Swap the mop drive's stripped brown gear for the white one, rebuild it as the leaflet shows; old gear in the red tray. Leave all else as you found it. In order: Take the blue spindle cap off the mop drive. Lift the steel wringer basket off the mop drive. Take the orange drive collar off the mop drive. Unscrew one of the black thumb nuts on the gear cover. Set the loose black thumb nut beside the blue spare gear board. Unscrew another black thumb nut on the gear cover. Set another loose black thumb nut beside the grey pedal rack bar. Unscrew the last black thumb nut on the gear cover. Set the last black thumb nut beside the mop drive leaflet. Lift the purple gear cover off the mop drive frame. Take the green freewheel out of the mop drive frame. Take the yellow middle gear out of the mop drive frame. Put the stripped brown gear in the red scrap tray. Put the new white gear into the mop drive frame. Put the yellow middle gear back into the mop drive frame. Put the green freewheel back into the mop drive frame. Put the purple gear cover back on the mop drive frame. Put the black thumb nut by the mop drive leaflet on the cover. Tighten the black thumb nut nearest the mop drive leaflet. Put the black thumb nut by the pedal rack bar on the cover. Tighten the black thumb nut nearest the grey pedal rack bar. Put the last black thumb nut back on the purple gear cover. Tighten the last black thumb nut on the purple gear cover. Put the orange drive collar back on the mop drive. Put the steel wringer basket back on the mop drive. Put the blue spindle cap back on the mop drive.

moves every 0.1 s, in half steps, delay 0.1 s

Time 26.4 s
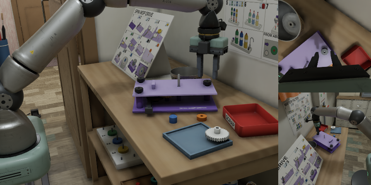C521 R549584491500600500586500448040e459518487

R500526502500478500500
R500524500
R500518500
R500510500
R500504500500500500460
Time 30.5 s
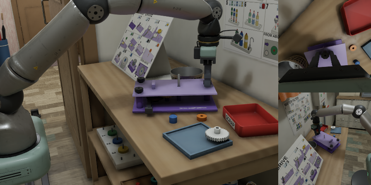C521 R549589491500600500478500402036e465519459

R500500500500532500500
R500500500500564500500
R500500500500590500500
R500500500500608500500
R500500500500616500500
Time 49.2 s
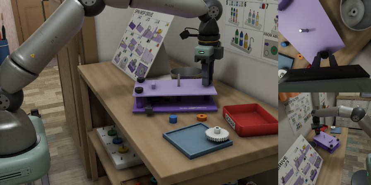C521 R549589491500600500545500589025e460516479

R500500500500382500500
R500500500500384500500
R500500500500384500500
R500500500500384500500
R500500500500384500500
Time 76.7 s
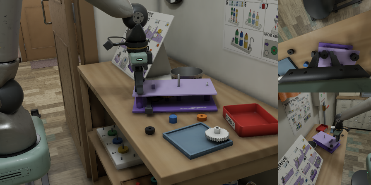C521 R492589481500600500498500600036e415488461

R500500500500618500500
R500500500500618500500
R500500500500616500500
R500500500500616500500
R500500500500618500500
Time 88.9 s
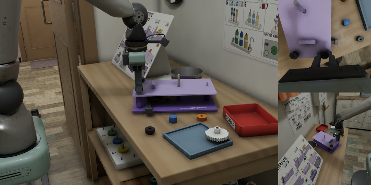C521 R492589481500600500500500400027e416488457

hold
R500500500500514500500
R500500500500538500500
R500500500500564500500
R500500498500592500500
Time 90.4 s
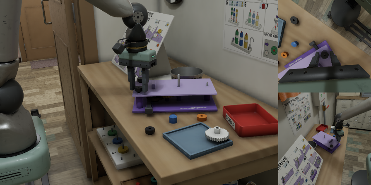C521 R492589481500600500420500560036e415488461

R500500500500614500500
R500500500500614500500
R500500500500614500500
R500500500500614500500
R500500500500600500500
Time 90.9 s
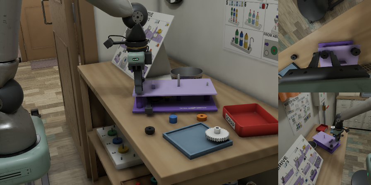C521 R492589481500600500517500599036e415487462

R500500500500578500500
R500500500500550500500
R500500500500522500500
R500500500
hold
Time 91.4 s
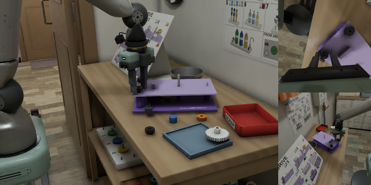C521 R492589481500600500571500570036e415487463

hold
R500500500500498500464
hold
hold
hold
R502500502502482500500
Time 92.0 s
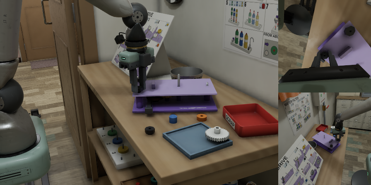C521 R492589481500600500571500571025e415487463

R502500502502450500500
R502500502500420500500
R502500502500398500500
R502500502500386500500e502500487
R502500502500382500500
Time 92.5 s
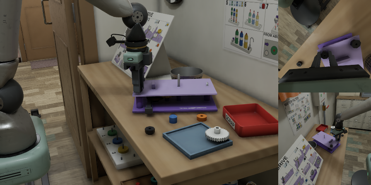C521 R492589481500600500512500599025e415488461

R502500502500380500500
R502500502500382500500
R502500502500382500500
R502500502500380500500
R502500502500380500500
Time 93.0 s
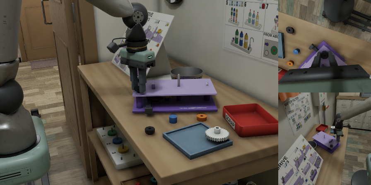C521 R492589481500600500423500564025e415488460

R502500502500380498500
R500500502502382498500
R500500502502382500500
R500500502500380500500
R500500502500382500500
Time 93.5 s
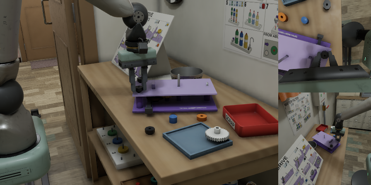C521 R492589481500600500415499448025e416488459

R500500502502392500500
R500500502502406500500
R500498502500434500500
R500496500500472500500
R500496500
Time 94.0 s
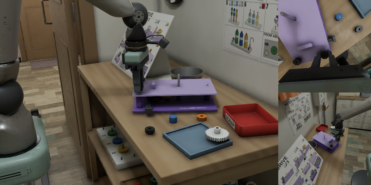C521 R492588481500600500478500402025e416488458

hold
hold
R500476500
R500456498500504500500
R498460490500522500500
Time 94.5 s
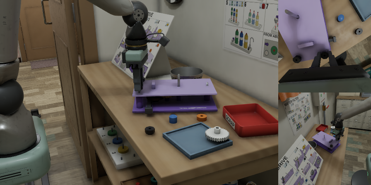C521 R492586481500600500480500402025e415487458

R500478480500544500500
R500502465500570500500
R499522453500590500500
R499534449500600500500
R501538451500602500500
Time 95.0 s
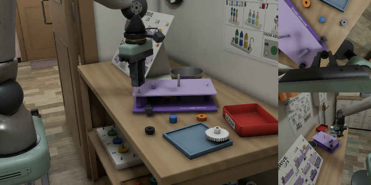C521 R492583473500600500428500431025e412487458

R499540451500602500500
R499540449500602500500
R499542451500600500500
R500548457500592500500e523506481
R498550470498564500500
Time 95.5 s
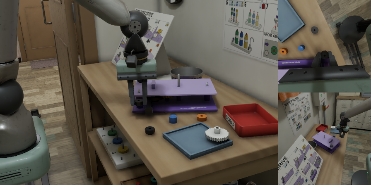C521 R492594460500600501401500512025e415488456

R499548482500536500500
R501540494500516500500
R502526498
R500512500
hold
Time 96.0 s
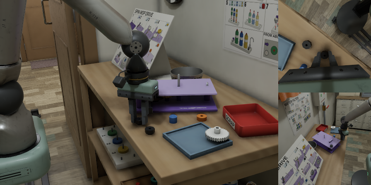C521 R492605456500600500410500544025e422490452

hold
R500502500500500500515
hold
hold
hold
R498486500
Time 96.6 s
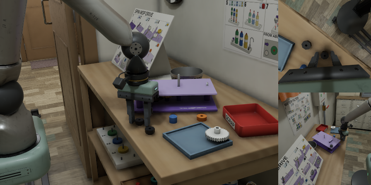C521 R492606456500600500410500544040e422490452

R498466500
R501442506500506500500
R503420514500520500500
R502420524500540500500
R501438536500564500500
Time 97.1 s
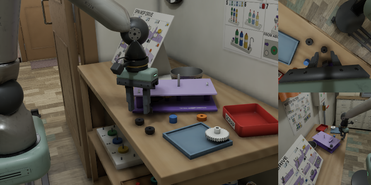C521 R492593457500600500413500550040e415488455

R503462546500582500500
R502478555500590500500
R504488556500596500500
R502490557500598500500
R502492557502598500500
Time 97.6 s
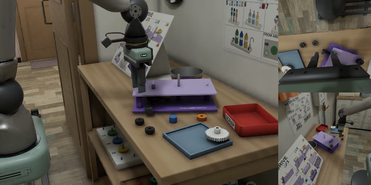C521 R493583472500600499482501598040e411487460

R502492557502598500500
R502490557502598500500
R502490557500598500500
R502490557500598500500
R502492557502598500500
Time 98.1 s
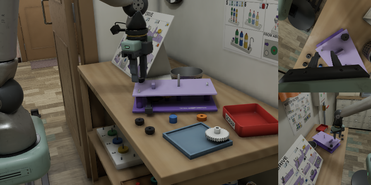C521 R493580486500600500561500579040e413487462

R502492557502598500500
R502492557500596500500
R502496555500594500500
R501504551502588500500
R503516540502570500500e521506506
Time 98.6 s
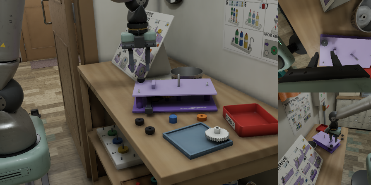C521 R494578503500600500600500491040e418488467

R502526524500544500500
R502524510500522500500
hold
hold
hold
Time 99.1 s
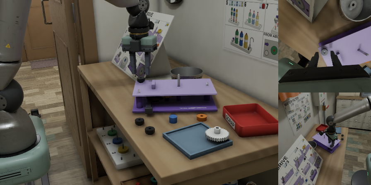C521 R494583508500600500593500463040e421489468

hold
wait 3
R498508500500510500500
R498516498500520500500
R498522498500516500500
R500526500500508500500
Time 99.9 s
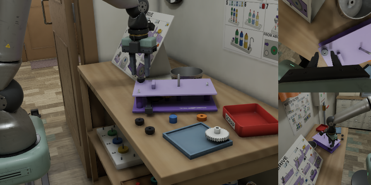C521 R494585507500600500590500456040e421489468

R500522500
R500516500
hold
R500502500500500500460
hold
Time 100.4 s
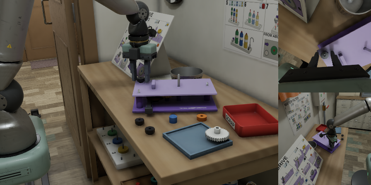C521 R494590507500600500588500453040e423490468

hold
hold
R500500500500494500500
R500500500500468500500
R500500500500438500500
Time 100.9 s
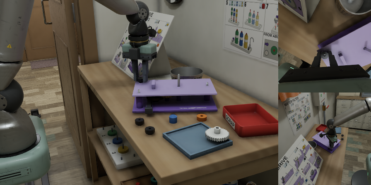C521 R494589507500600500589500455025e423490468

R500500500500410500500
R500500500500392500500
R500500500500384500500
R500500500500382500500
R500500500500384500500
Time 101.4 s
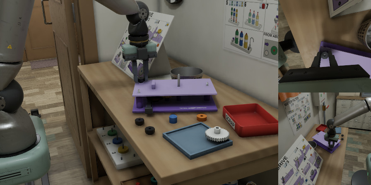C521 R494589507500600500592500538025e424490467

R500500500500384500500e509502484
R500500500500382500500
R500500500500382500500
R500500500500382500500
R500500500500384500500
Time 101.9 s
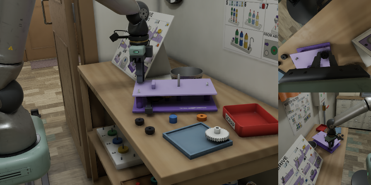C521 R494589507500600500506500600025e426491463

R500500500500384500500e510506480
R500500500500384500500
R500500500500384500500
R500500500500382500500
R500500500500382500500
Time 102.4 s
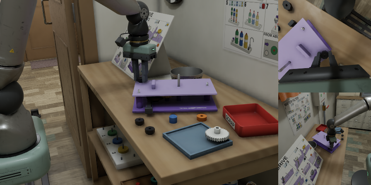C521 R494589507500600500408500540025e429492457

R500500500500382500500e519508472
R500500500500384500500
R500500500500384500500
R500500500500382500500
R500500500500384500500e528520462
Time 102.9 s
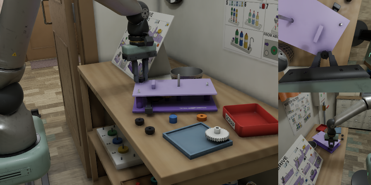C521 R494589507500600500418500443025e433494451

R500500500500384500500
R500500500500386500500
R500500500500400500500
R500500502500424500500
R500500500500456500500
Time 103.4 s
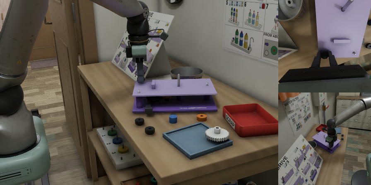C521 R494589507500600500509500400025e440500441

hold
hold
hold
R500500500500500500511
hold
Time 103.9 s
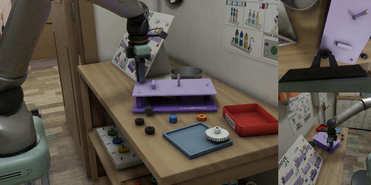C521 R494589507500600500529500404025e442502439

hold
hold
R500500500500518500500
R500500500500548500500
R498500502500578500500
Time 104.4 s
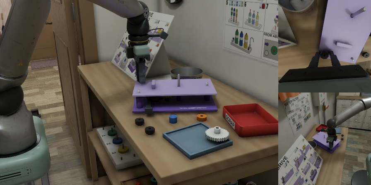C521 R494589507500600500518500402036e441501439

R500500502500602500500
R500500500500614500500e474480535
R500500500500616500500
R500500498500616500500
R500498500500616500500
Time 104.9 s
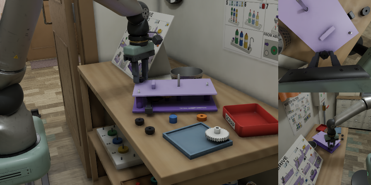C521 R494589507500600500427500432036e435495449

R500500500500616500500
R500500500500618500500
R500500500500616500500
R500500500500616500500
R500500500500616500500e490496514
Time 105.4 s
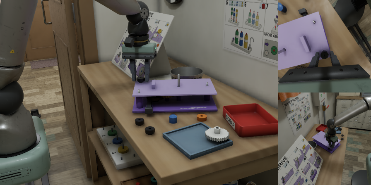C521 R494589507500600500407500536036e429492458

R500500500500616500500
R500500500500618500500
R500500502500616500500
R500500500500616500500
R500500500500616500500
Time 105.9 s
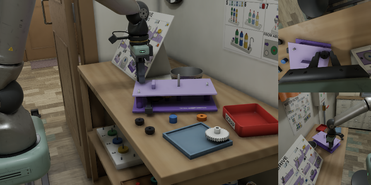C521 R494589507500600500503500600036e425491463

R500500500500616500500
R500500500500616500500
R500500500500618500500
R500500500500618500500e497498505
R500500500500616500500
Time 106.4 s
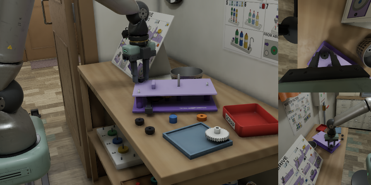C521 R494589507500600500586500551036e424490466

R500500498500616500500
R500500500500608500500
R500500500500592500500
R500500500500562500500
R500500500500526500500
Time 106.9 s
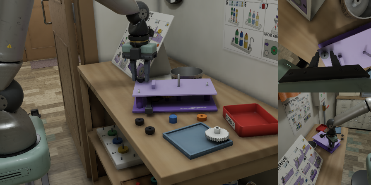C521 R494589507500600500591500458036e423490469

hold
hold
R500500500500500500464
hold
hold
hold
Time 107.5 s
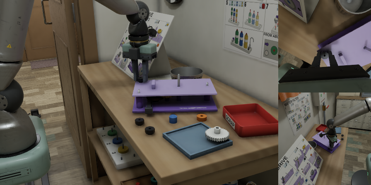C521 R494589507500600500588500452025e423490469

R500500500500494500500
R500500500500468500500
R500500500500436500500
R500500500500408500500
R500500500500392500500
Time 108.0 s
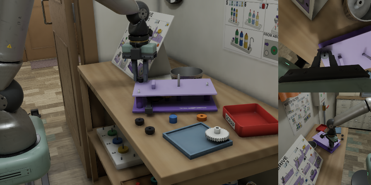C521 R494589507500600500597500475025e423490468

R500500500500386500500
R500500500500382500500e507502482
R500500500500382500500
R500500500500384500500
R500500500500384500500
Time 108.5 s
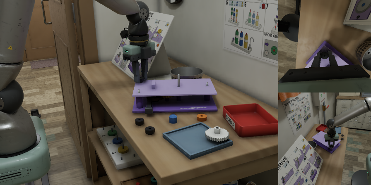C521 R494589507500600500567500574025e425491465

R500500500500384500500
R500500500502384500500
R500500502502382500500
R500500502500382500500e512504479
R500500502500384500500
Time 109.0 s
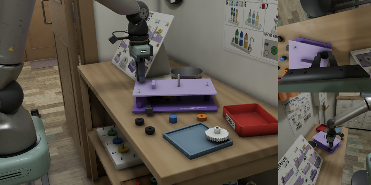C521 R494589507500600500453500588025e427491461

R500500502500384500500
R500500502500382500500
R500500502500382500500
R500500502500384500500e517508472
R500500502500384500500
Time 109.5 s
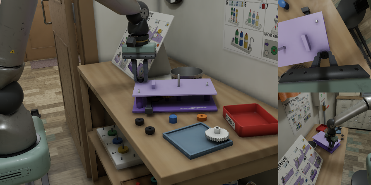C521 R494589507500600500400500508025e429492457

R500500502500382500500
R500500502500382500500
R500500502500384500500
R498500502500384500500e531522458
R498500502500386502500
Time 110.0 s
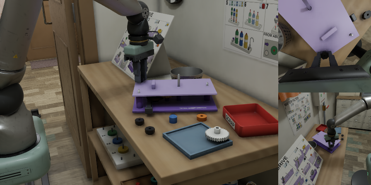C521 R494589507500600500449500414025e435495448

R498500502500400502500
R500498500500422502500
R500498500500456502500
R500498500500484500500
hold
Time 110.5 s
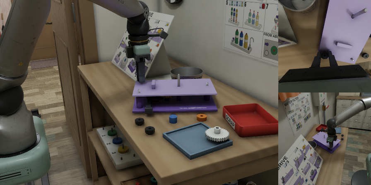C521 R494589507500600500527500404025e442501439

hold
R498498500500502500511
hold
hold
hold
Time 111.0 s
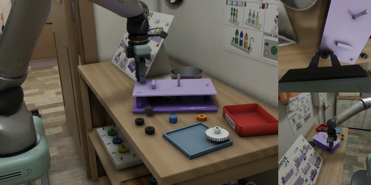C521 R494589507500600500528500404036e442501439

R500502500500504500500
R500502500500532500500
R500500500500564500500
R500500502500590500500
R500500500500608500500
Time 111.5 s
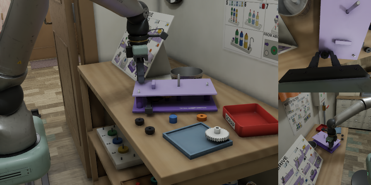C521 R494589507500600500504500400036e439499442

R500500500500616500500
R500500500500616500500
R502500500500616500500
R500498500500616500500e482490526
R500498500500618500500
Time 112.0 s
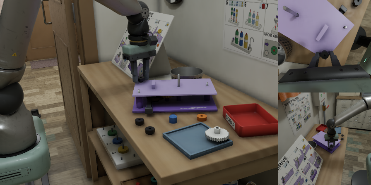C521 R494589507500600500414500450036e432494453

R500500500500616500500
R500500500500616500500
R500500500500616500500
R500500500500616500500
R500500500500616500500
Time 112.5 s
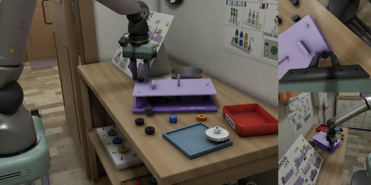C521 R494589507500600500424500565036e427491461

R500500500500618500500
R500500500500618500500e496498509
R500500500500616500500
R500502498500616500500
R500500502500616500500
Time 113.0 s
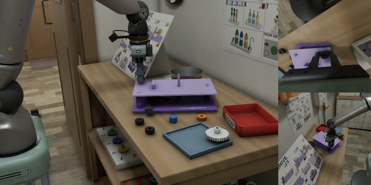C521 R494589507500600500514500599036e425491463

R500500500500616500500
R500500500500618500500
R500500500500618500500
R500500500500616500500
R500498500500612500500
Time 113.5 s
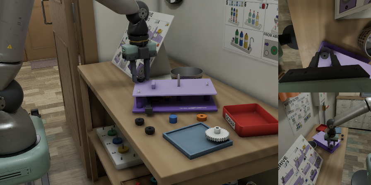C521 R494589507500600500595500531036e423490467

R500500500500600500500
R500500500500580500500
R500500500500544500500
R500500500500514500500
hold
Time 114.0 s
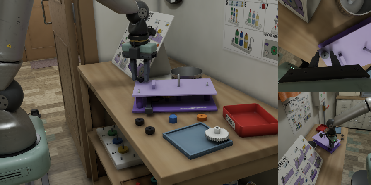C521 R494589507500600500588500452036e422490470

hold
R500500500500500500464
hold
hold
hold
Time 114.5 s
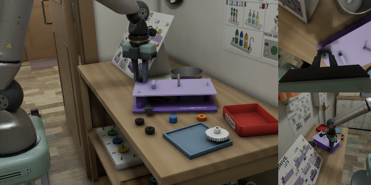C521 R494589507500600500588500452025e422490470

R500500500500482500500e502500491
R500500500500452500500
R500500500500422500500
R500500500500398500500
R500500500500386500500
